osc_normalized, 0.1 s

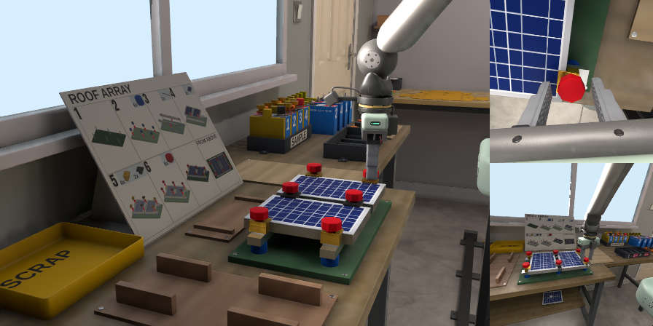R 251 -312 906, 0 0 -100, -98 -22 0, 46. Base. Camera 1302 -129 1197, -88 -39 -26, -40 92 -1

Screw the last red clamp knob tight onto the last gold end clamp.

[-0.001, 0.000, 0.076, 0.000, 0.000, 0.000, 0.16, 0.000, 0.000, 0.000]
